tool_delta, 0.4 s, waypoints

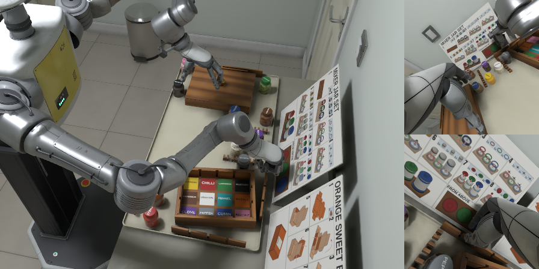R 216 1034 742, 6 100 -2, 98 -6 -21, 6, tips 16 35 135, 17 66 135, 7 47 80, -11 43 71. L -6 901 1012, 0 100 0, -99 0 16, 104, tips 9 10 133, 25 -112 135, 6 -113 135, -11 -113 131. Base. Camera 1099, 0 76 65, 100 0 0

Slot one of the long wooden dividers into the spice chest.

R499495527500500501501t500499500i499501500m500500500r500499500 L502501499 B500500500
